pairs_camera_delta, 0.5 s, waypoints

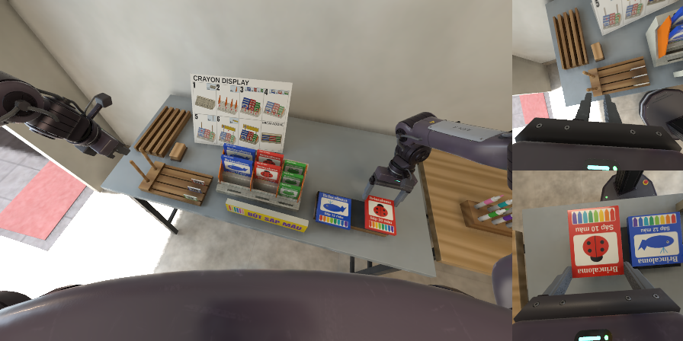R 439 102 738, -9 78 62, -97 -22 14, 93. L -398 -66 616, 0 18 98, 82 56 -10, 22. Base. Head 0 57. Camera 774, 0 -54 -84

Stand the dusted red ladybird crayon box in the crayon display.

R: position x=+1 y=+1 z=-1 rotation rx=-0.2 ry=-0.1 rz=+0.1 grip=-10 | base forward=+0 left=+5 turn_left=-1.3
